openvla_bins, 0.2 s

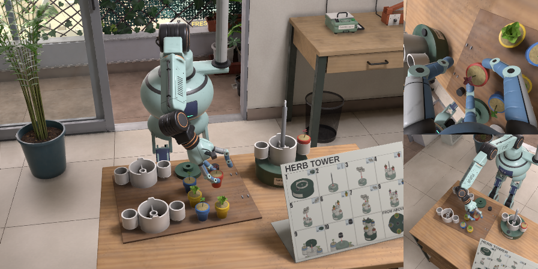R 58 127 1745, 58 65 49, -80 57 20, 60, tips 0 -44 147, 30 16 149, -31 17 149. Base. Camera 1142, -2 -85 -52

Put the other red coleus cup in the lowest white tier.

128 127 127 128 128 128 80 128 128 128 128 128 128 128 128 128 128 128 128
